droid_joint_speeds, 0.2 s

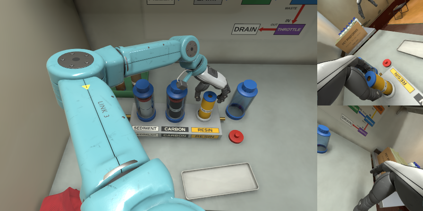R joints 95 37 -89 123 53 -88 87, 460 -105 258, 0 0 -100, 100 0 0, 96, tips 15 -12 123, 21 106 124, 4 106 125. L joints 82 68 -92 90 114 -48 -52, 488 329 153, 1 0 -100, -49 87 -1, 56, tips 15 -11 124, 21 -82 126, 4 -82 125. Torso joints 353. Base. Camera 71 256 671, 48 32 -82, 53 -85 -2

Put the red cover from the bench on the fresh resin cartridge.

[0.00, 0.00, 0.00, 0.00, 0.00, 0.00, 0.00, 0.00, 0.000, 0.000, 0.000, 0.000, 0.000, 0.000, 0.000, 0.000, 0.000, 0.12, 0.07, 0.06, 0.12, -0.05, -0.14, 0.14, 0.41, 0.000, 0.000, 0.000, 0.000, 0.000, 0.000, 0.000, 0.000, 0.000, 0.000, 0.000, 0.000, 0.00]
